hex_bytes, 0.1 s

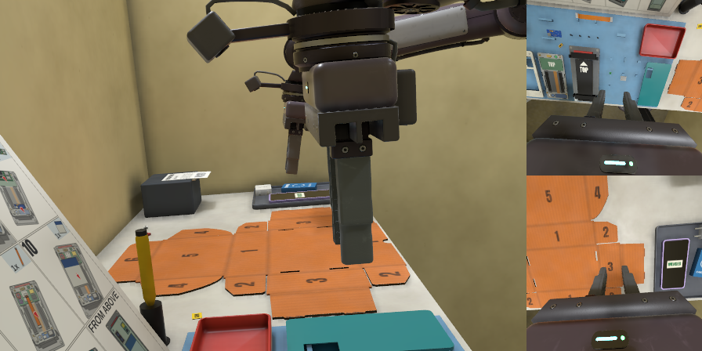R 40 167 947, -18 98 1, 0 -1 100, 27. L 53 116 349, 0 100 0, 1 0 100, 32. Base. Camera 278, -2 19 98, 100 8 0

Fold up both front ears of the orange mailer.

7D980D8058018257FFDD57E485E817800800800D52800800800
